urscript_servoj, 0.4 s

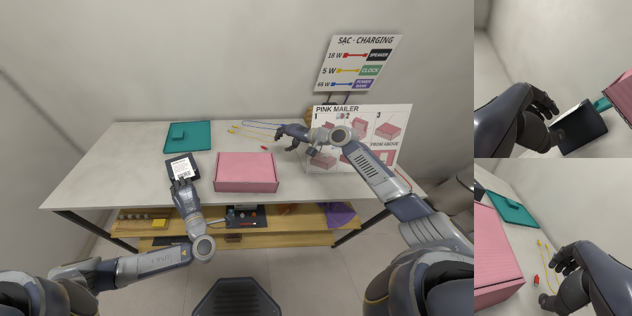R joints 58 64 -74 81 89 -45 -34, 622 -220 135, 34 23 -91, 69 60 41, 45, tips 15 17 124, 21 77 126, 4 77 125, -12 78 121, -28 80 109. L joints 58 36 -132 106 -69 -101 98, 457 170 79, 79 36 -49, -45 -21 -87, 24, tips 15 -27 125, 21 -66 126, 4 -67 126, -13 -67 122, -27 -69 109. Torso joints 589. Base. Camera 113 -4 590, 69 -3 -73, -4 -100 0
servoj([1.0147, 1.1227, -1.2829, 1.4165, 1.5595, -0.7850, -0.5976]) # right
rq_move(135) # right
set_thumb([0.015, 0.017, 0.124]) # right
set_index([0.021, 0.077, 0.126]) # right
set_middle([0.004, 0.077, 0.125]) # right
set_ring([-0.012, 0.078, 0.121]) # right
set_little([-0.028, 0.080, 0.109]) # right
servoj([1.0069, 0.6364, -2.3008, 1.8414, -1.2067, -1.7660, 1.7190]) # left
rq_move(191) # left
set_thumb([0.015, -0.027, 0.125]) # left
set_index([0.021, -0.066, 0.126]) # left
set_middle([0.004, -0.067, 0.126]) # left
set_ring([-0.013, -0.067, 0.122]) # left
set_little([-0.027, -0.069, 0.109]) # left
set_torso([0.589])
set_base([0.000, 0.000, 0.0000])

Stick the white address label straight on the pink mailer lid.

rq_move(159) # right
set_thumb([0.015, 0.022, 0.124]) # right
set_index([0.021, 0.072, 0.126]) # right
set_middle([0.004, 0.072, 0.125]) # right
set_ring([-0.012, 0.074, 0.121]) # right
set_little([-0.028, 0.074, 0.109]) # right
servoj([1.0049, 0.6510, -2.2599, 1.8241, -1.1788, -1.7241, 1.7284]) # left
rq_move(217) # left
set_thumb([0.015, -0.032, 0.125]) # left
set_index([0.021, -0.060, 0.126]) # left
set_middle([0.004, -0.061, 0.126]) # left
set_ring([-0.013, -0.062, 0.122]) # left
set_little([-0.027, -0.064, 0.109]) # left
set_base([0.000, 0.000, -0.0002])
